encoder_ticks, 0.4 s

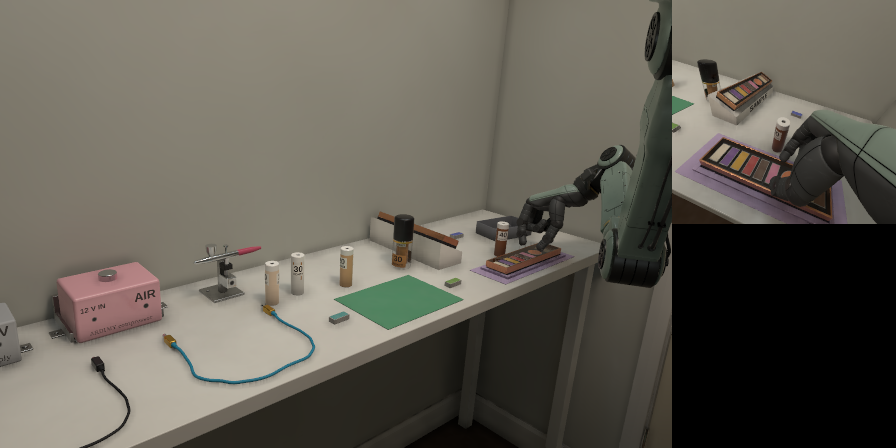R joints 73 16 100 45 -106 -33, 365 -377 833, 11 38 -92, 96 -27 0, 15, tips 20 32 148, 21 79 150, 8 53 89, -13 48 79. Torso joints 587. Base. Camera 14 966 1280, 55 -78 -31, -81 -58 3
2878,2225,3191,2557,847,1677,15,20,32,148,21,79,150,8,53,89,-13,48,79,587,0,0,2048

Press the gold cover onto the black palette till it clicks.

2878,2218,3179,2552,862,1662,18,19,30,149,20,82,150,7,53,90,-13,48,79,587,0,0,2048
